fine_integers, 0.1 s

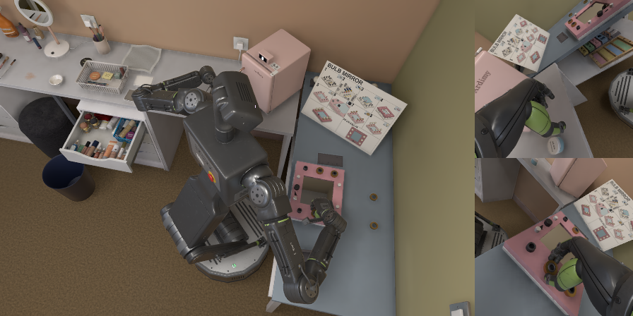R 280 -291 55, 1 3 -100, 50 86 3, 28, tips 15 24 124, 24 67 125, 6 68 126, -10 43 56, -22 42 51. L 253 339 138, 0 0 -100, -78 63 0, 37, tips 15 -12 124, 15 -82 125, 6 -44 74, -9 -41 66, -21 -39 60. Base. Camera -281 -530 1441, 27 41 -87, 84 -55 0
28010,-29081,5480,-8188,-30292,-513,2778,1511,2438,12426,2395,6677,12519,591,6754,12551,-1010,4319,5584,-2192,4179,5063,25314,33910,13753,13489,-28313,-3,3654,1500,-1158,12416,1471,-8235,12498,615,-4390,7405,-950,-4050,6615,-2108,-3861,5951,0,0,0

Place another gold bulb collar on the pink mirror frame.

28027,-29138,5532,-8189,-30297,-523,3212,1511,2138,12426,2394,6977,12519,691,7054,12551,-1003,4277,5584,-2136,4135,5125,25316,33902,13754,13489,-28317,1,3650,1484,-1160,12411,1467,-8239,12495,612,-4398,7405,-952,-4057,6623,-2087,-3854,5948,2,1,2
